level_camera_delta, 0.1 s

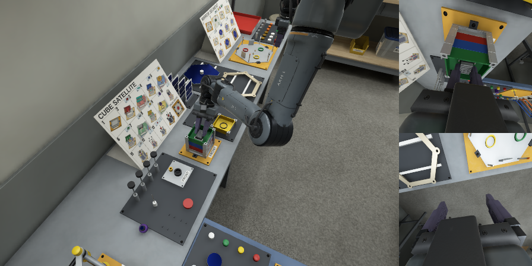R 447 647 1225, 0 100 0, 43 0 90, 94. L 9 757 650, -19 89 -41, 91 0 -42, 26. Base. Camera 862, 0 76 65, 100 0 0

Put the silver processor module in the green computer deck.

R500500500 L500502500500500500515
